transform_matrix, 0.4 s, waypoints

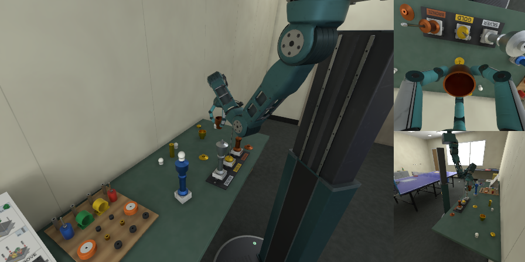R 142 -418 267, 6 -4 -100, 91 42 4, 50, tips 0 -33 152, 29 17 152, -28 16 152. Base. Camera 463 454 697, -19 -86 -47, -98 21 1
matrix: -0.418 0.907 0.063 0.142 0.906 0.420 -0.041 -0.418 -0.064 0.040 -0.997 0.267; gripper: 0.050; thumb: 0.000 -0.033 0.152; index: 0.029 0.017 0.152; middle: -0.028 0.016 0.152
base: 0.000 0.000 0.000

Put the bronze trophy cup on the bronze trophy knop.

matrix: -0.414 0.910 0.005 0.014 0.910 0.414 -0.003 -0.456 -0.005 0.003 -1.000 0.285; gripper: 0.035; thumb: 0.000 -0.021 0.148; index: 0.013 0.008 0.146; middle: -0.012 0.007 0.146
